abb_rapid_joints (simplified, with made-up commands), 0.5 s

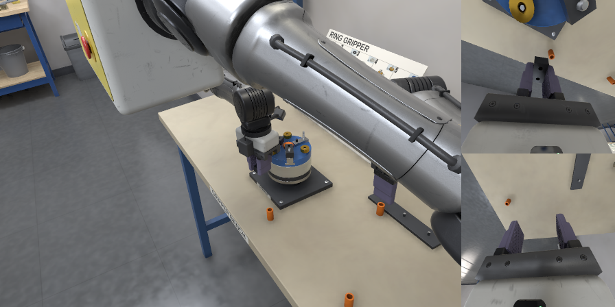R joints 30 70 -60 131 57 -81 -35, 321 -321 229, 1 0 -100, 100 5 1, 60. L joints 31 16 -90 119 31 -100 111, 205 -19 139, 0 -1 -100, 24 -97 1, 20. Torso joints 597. Base. Camera -140 -662 698, 32 75 -58, 88 -46 -11
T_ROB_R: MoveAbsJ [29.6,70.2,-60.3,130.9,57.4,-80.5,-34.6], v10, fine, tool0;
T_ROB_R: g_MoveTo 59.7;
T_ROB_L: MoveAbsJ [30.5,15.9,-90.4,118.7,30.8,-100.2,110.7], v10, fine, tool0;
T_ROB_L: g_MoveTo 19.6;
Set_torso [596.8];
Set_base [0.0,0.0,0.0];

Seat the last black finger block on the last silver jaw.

T_ROB_R: MoveAbsJ [29.6,70.2,-60.3,130.8,57.3,-80.5,-34.6], v10, fine, tool0;
T_ROB_L: MoveAbsJ [40.0,20.0,-83.6,118.5,42.5,-99.9,95.9], v200, fine, tool0;
T_ROB_L: g_MoveTo 0.4;
Set_base [0.0,-0.1,0.0];
